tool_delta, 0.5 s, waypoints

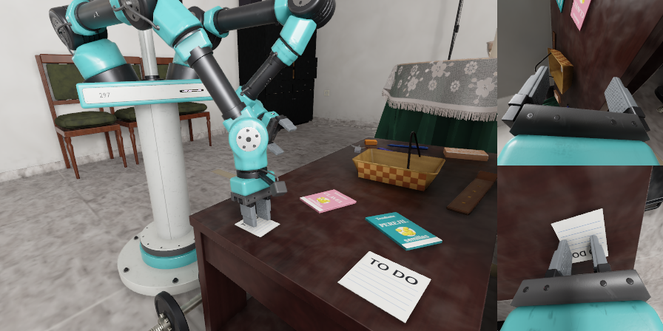R 8 308 529, 7 99 -9, -76 0 -65, 32. L 114 204 853, 61 51 -61, -35 86 37, 94. Camera 822, -1 32 95, 100 4 0

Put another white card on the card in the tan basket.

R478496502501487498501 L500500500
